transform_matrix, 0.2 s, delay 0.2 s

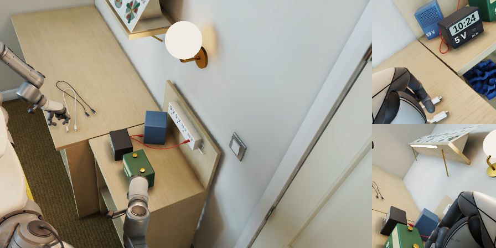R 468 -76 1016, 20 45 -87, 50 71 49, 0, tips 23 48 87, 19 51 134, 6 47 80, -11 43 72. L 369 535 817, -3 -10 -99, -98 22 0, 12, tips 16 -31 122, 18 -71 124, 7 -47 80, -11 -43 71. Base. Camera 124 -706 2153, 45 52 -73, 83 -54 13
right matrix: -0.839 0.504 0.205 0.468 0.538 0.713 0.449 -0.076 0.081 0.487 -0.870 1.016; gripper: 0.000; thumb: 0.023 0.048 0.087; index: 0.019 0.051 0.134; middle: 0.006 0.047 0.080; ring: -0.011 0.043 0.072
left matrix: -0.216 -0.976 -0.027 0.369 -0.971 0.217 -0.104 0.535 0.108 0.003 -0.994 0.817; gripper: 0.012; thumb: 0.016 -0.031 0.122; index: 0.018 -0.071 0.124; middle: 0.007 -0.047 0.080; ring: -0.011 -0.043 0.071
base: 0.000 0.000 0.000

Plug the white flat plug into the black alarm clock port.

right matrix: -0.839 0.504 0.205 0.468 0.538 0.713 0.450 -0.076 0.081 0.487 -0.869 1.016; thumb: 0.022 0.047 0.087; index: 0.019 0.052 0.135; middle: 0.006 0.047 0.081
left matrix: -0.264 -0.964 -0.029 0.400 -0.959 0.265 -0.101 0.539 0.105 0.001 -0.994 0.786; thumb: 0.017 -0.031 0.122; middle: 0.006 -0.047 0.080; ring: -0.011 -0.044 0.071
